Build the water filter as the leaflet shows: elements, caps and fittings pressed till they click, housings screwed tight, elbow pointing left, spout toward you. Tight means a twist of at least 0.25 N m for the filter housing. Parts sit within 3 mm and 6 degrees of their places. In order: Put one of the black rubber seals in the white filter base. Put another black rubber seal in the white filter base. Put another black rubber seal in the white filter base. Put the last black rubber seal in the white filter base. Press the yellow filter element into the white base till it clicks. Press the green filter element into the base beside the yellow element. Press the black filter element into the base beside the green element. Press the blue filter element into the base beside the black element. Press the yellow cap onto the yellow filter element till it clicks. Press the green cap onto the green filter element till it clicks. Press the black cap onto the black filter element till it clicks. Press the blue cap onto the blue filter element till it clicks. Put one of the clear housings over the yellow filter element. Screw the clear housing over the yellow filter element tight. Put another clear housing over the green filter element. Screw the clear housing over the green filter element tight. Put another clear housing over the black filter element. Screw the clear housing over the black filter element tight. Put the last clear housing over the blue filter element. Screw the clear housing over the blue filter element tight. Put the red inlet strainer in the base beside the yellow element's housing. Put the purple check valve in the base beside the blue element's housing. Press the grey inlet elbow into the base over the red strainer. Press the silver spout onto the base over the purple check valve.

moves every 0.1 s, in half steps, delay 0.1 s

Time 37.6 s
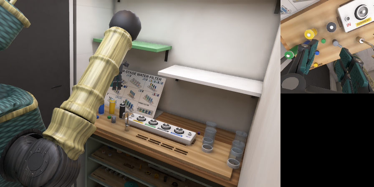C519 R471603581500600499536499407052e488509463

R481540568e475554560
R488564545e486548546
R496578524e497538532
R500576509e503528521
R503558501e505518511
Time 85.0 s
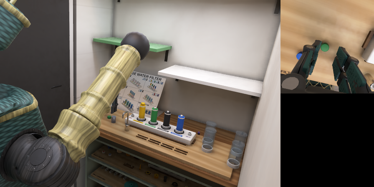C519 R466643578500600500588500452038e497528476

hold
hold
R498512501
R496526502
R496540502
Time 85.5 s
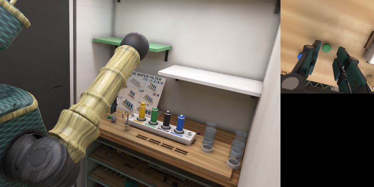C519 R465644578500600500588500452038e497529476

R498544501
R498534501
R500520500e503510505
Re503506503
R500502500502500499475
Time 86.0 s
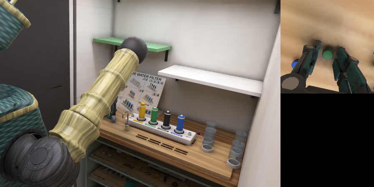C519 R464653578500600500588500452038e497533479

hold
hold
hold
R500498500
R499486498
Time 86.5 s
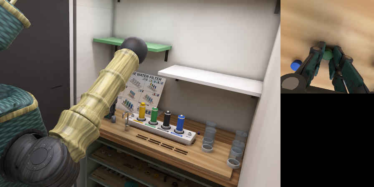C519 R465654578500600501588500452020e497533479

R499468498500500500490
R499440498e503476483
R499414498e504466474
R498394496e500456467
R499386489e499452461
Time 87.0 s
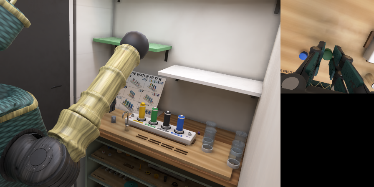C519 R464639578500600501588500452021e497527475

R504400470e507450453
R505424449e515450447
R511454424498502501500e525450435
R518476406e534452425
R536490397498500501500e546460419
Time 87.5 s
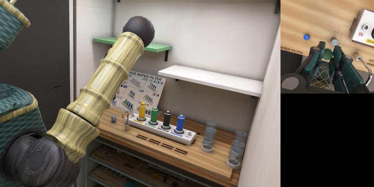C519 R467618565500600501587500452020e500513460

R558498401e555470419
R583502418e563486422
R601502438e566500432
R613502459e564510444
R619500476e561518455
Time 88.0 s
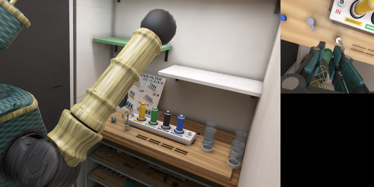C519 R487617543500600501588501452020e515506439

R621500499e552528474
R619502520e543534493
R615502540e534538513
R606500553e526540528
R588500552e515538533
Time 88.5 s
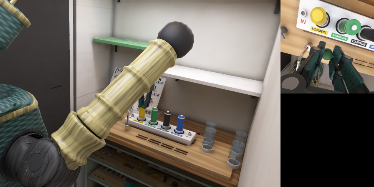C519 R519617547499600500588501452020e530514433

R571500544
R547500531
R529498520
R511500510
R502500504
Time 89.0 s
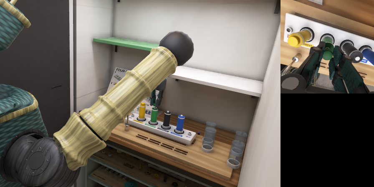C519 R534617556500600500588500452020e532521440

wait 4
R498500501
hold
hold
hold
R498504501
R498512501
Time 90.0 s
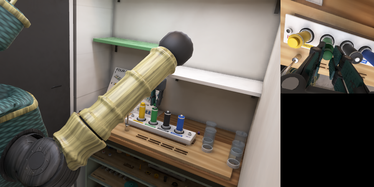C519 R534617556500600500588500452020e532522440

R498518501
R500522500
R499520498
R498520501
R498514501
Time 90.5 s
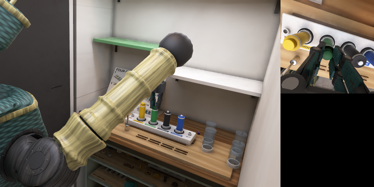C519 R534622556500600500588500452020e532523441

hold
hold
R498508501
R498502501498500501515
R498500501500500500511
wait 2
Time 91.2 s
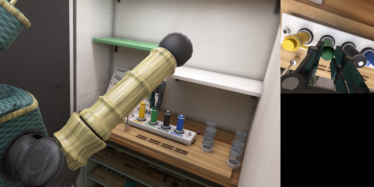C519 R534622556500600500588500452032e532523442

R500496500
R500486500e506502495
R496472500500498500507
R481466493501494502500
R458466486501488502500
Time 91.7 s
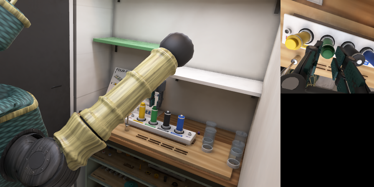C519 R534619556500600500588500452031e533522440

R425478475501480502500
R398492465502470504500
R383504461503466503500e497480475
R377508462503464503500e499486483
R375512472504462505500
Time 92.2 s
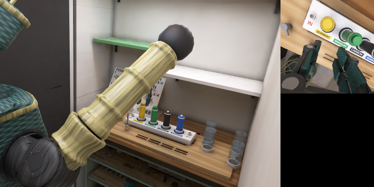C519 R512614549498600503596503472038e530516434

R372512486504462505500
R372512504504462505500e476500533
R370514520504462505500e472508550
R375516534506462504500e467514562
R376514542505462502500e458516568
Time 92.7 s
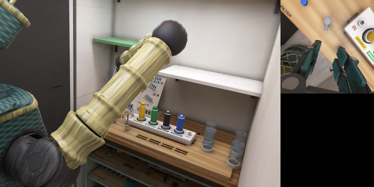C519 R478617547494600506600506508038e525514440

R375514544505464502500e453520570
R376514546508464503500e451522571
R382514554508462503500e450528574
R390514566508462503500e447536577
R402514585510462502500e447548582
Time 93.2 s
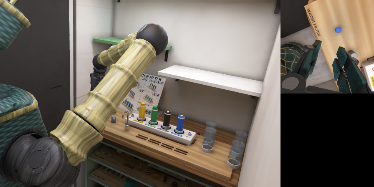C519 R444621559490599508591506542038e511519459

R416514600510462502500e446558584
R431518609510462502500e446568584
R441528611510466502500e445576581
R449548600509472500500e448580573
R458570581509480500500
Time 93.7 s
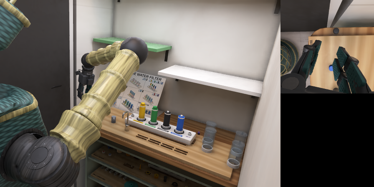C519 R422625585485598511571503571038e495535482

R470582554506488499500
R481580531504494500500
R490560516
R495540509e497524512
R499518503e503514505
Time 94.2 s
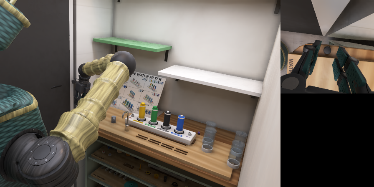C519 R414645598483598512562501578038e486551494

hold
hold
hold
hold
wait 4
R499512503
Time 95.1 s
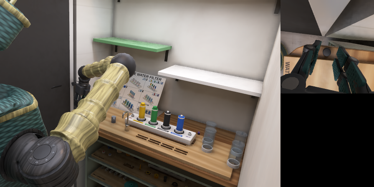C519 R414647598483598513562500578038e486553494

R494524507
R492536510
R492540510
R494532505
R496520502
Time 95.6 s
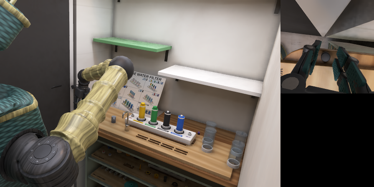C519 R413654600483598513563500578038e484557497

R500508500
R500502500500500500475
hold
hold
hold
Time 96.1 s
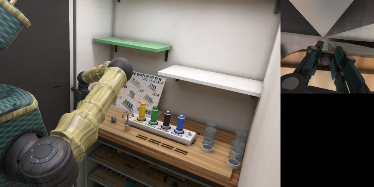C519 R412657600483598513562500578023e483558497

R500498500
R503486497
R505470496
R511440491e517470484
R518420483500502500500e526456475
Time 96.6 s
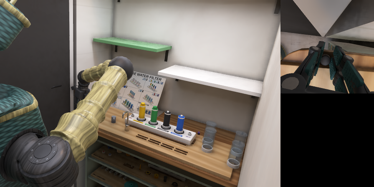C519 R413654600483598513563500578023e484556496

R536414468500504500500e538442463
R553422453497508499500e552438450
R573440438497512499500e567440440
R588460429497514499500e576444432
R597472424498516501500e580450426
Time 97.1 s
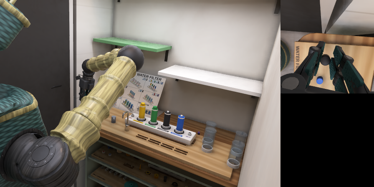C519 R425634590485598514567499574023e496541485

R601476427498516501500e578458425
R604480434496516500500e574466426
R607480442496518500500e570472426
R613480448497518499500e568478427
R615478454499516498500e563484427
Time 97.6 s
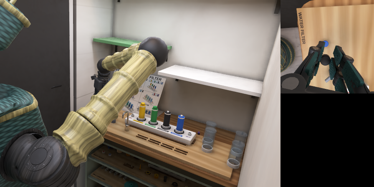C519 R453627572487598516578500563023e517529464

R615480458497516499500e560488429
R615480458497518499500e557492428
R617480457499518498500e554494427
R617480457500516500500e552498426
R616478460498516501500e549502429
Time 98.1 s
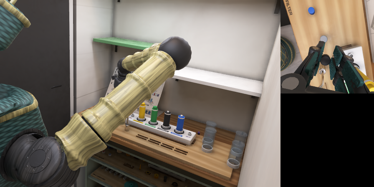C519 R484621560490598518587500550023e534526443

R616480464498518501500e544504433
R616480471499518498500e540506438
R621478475499518498500e536510444
R620480484500516500500e530512455
R621480490502516499500e527514463
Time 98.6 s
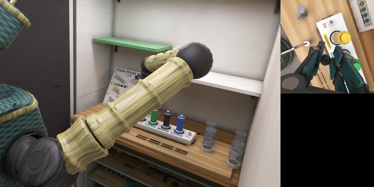C519 R516615550492598519594500535023e546528425

R617484495501516497500e522516472
R608488496499516498500e518516481
R590500498500512500500
R566512500502508499500
R536520501501506497500
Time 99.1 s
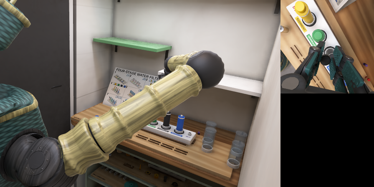C519 R547612549494598520598501522023e553533418

R512520501
R500512500
hold
hold
hold
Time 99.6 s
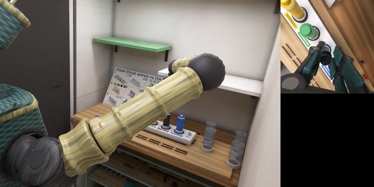C519 R552616548496598520598500520023e554534418

hold
hold
hold
R496498502
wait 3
R499506498
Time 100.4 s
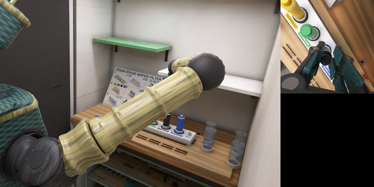C519 R551616549496598520598500520023e553534418

R500512500
R500516500
R500520500
R500520500
R498516501e507512501
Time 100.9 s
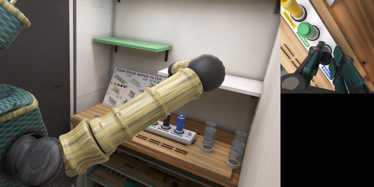C519 R552620549496598520598500520023e554535419

R498512501e506512499
Re504508500
hold
hold
R498506501
R498502501501500502515
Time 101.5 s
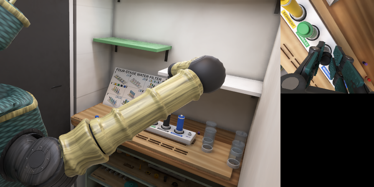C519 R552620548497598520598499520023e554536419

R498500501501500502508
hold
hold
R497496499
R497484499
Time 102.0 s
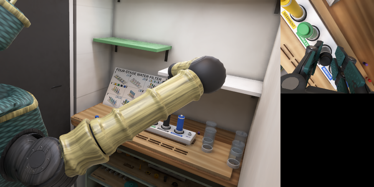C519 R551620549496598521598500520031e555536419

R496472500500500500507
R480466505498504501500
R457468511496508502500
R423480520494514501500e466470531
R394492527492520502500e454464548
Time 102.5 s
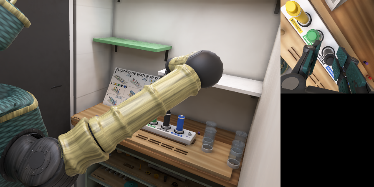C519 R545613550496598519599501515038e552532420

R379502529492522502500e446462556
R376504531493524503500e440462561
R376506531493524503500e436466562
R373508530492524502500e431470565
R373510530492524502500e427474567
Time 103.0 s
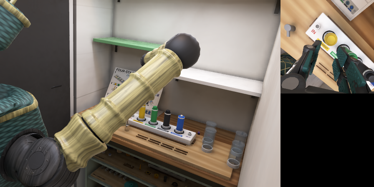C519 R512614558498599513600503493038e536522435

R374508532494524501500e425476566
R376506533495524503500
R376506531495522503500
R374506532494522501500e411488565
R374508532493524499500e411496565
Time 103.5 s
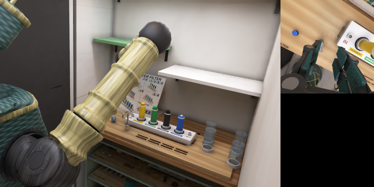C519 R477616567499600506596503471038e514516453

R382518530494524501500
R394532527494520501500
R417556521496516500500
R443578515498512501500e461532549
R471588509e485538540
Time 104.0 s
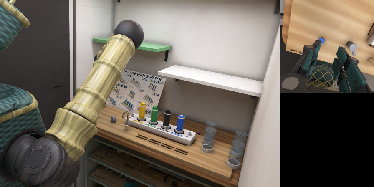C519 R449626574501600500588500453038e491517470

R493584503e496536530
R499562498500500500500e500526520
R499538498
R500514500
R500504500
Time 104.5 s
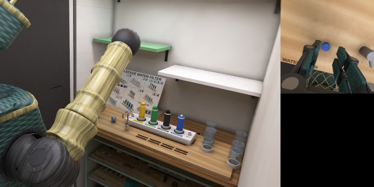C519 R446643574500600500588500452038e488525478

hold
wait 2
R502500499
hold
R502500499
hold
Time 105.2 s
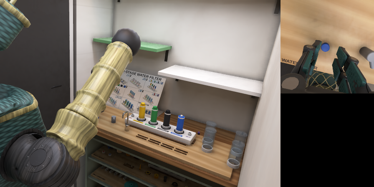C519 R446643574500600500588500452038e489525478

hold
hold
R496512502
R493526503
R493538503
R495542503
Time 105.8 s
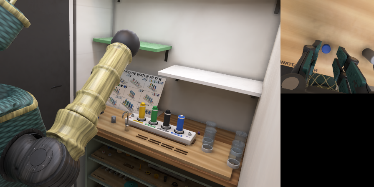C519 R446647575500600500588500452038e488527479

R496534502
R498522501e503512507
R500510500
hold
hold
